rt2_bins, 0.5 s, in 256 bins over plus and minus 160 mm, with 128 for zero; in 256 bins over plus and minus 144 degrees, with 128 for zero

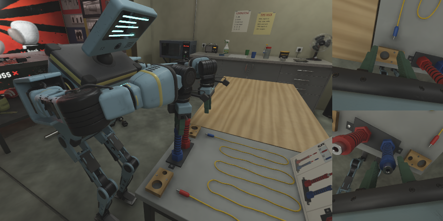R 528 -47 157, 0 0 -100, 63 -77 0, 41. L 578 213 142, 14 -2 -99, 2 -100 2, 42. Base. Camera 721 -535 497, -41 80 -45, 89 46 1

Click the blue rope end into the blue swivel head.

0 128 128 128 128 128 181 160 150 114 97 129 145 132 157 128 128 128
